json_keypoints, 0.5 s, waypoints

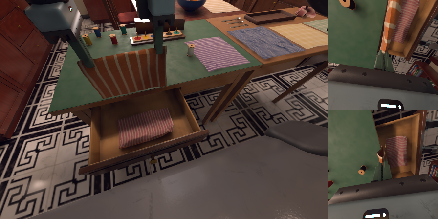R 548 -100 957, 0 1 -100, -100 0 0, 2. L 544 96 954, 0 0 -100, -100 0 0, 2. Base. Camera 228 -19 1132, 52 -16 -84, -29 -96 0
{"right": {"points": [548.9, -101.1, 1076.8, 559.4, -100.3, 956.7, 537.3, -100.3, 956.8]}, "left": {"points": [544.1, 95.2, 1073.7, 532.7, 95.8, 953.8, 554.8, 95.8, 953.7]}, "base": [0.0, 0.0, 0.000]}

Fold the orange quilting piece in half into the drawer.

{"right": {"points": [549.4, -101.9, 1076.5, 559.6, -100.8, 956.5, 538.1, -100.8, 956.6]}, "left": {"points": [545.2, 93.2, 1073.7, 534.5, 94.0, 953.7, 555.1, 94.1, 953.6]}, "base": [-2.0, 4.1, 0.000]}
